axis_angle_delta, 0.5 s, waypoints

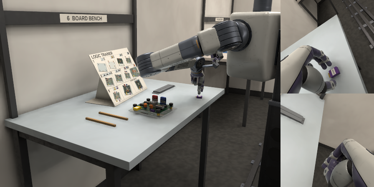R 466 -310 164, -1 -2 -100, 100 0 -1, 0, tips 21 44 80, 18 48 125, 6 44 74, -10 40 66, -23 39 60. L 387 -58 48, 1 -3 -100, -50 86 -3, 33, tips 15 -23 125, 23 -71 126, 6 -71 125, -10 -41 66, -21 -40 59. Base. Camera -503 1125 433, 74 -62 -27, -64 -77 0

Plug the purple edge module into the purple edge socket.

right position: 0.0 0.0 0.0; thumb: 0.0 0.0 0.1; index: -0.1 0.1 0.0; middle: 0.0 0.0 0.0; ring: 0.0 0.0 0.1; little: 0.0 0.0 0.0
left position: 0.6 -1.1 -1.8; rotation: 0.01 0.05 1.00 1.2; gripper: 3.3; thumb: 0.0 0.0 -0.1; index: 0.0 0.0 -0.1; ring: 0.0 0.0 0.0; little: 0.0 0.0 0.0
base: 0.0 0.0 0.0
